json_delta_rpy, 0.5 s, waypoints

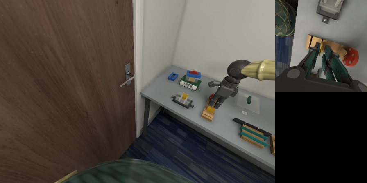R 699 -211 92, 0 0 -100, 97 -25 0, 17. Camera 126 33 582, 67 30 -68, 41 -91 0

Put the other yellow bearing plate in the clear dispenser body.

{"arm": {"position": {"x": -0.2, "y": 1.3, "z": -20.6}, "rotation": {"roll": 0.0, "pitch": -0.1, "yaw": 0.0}, "grip": 0.14}}
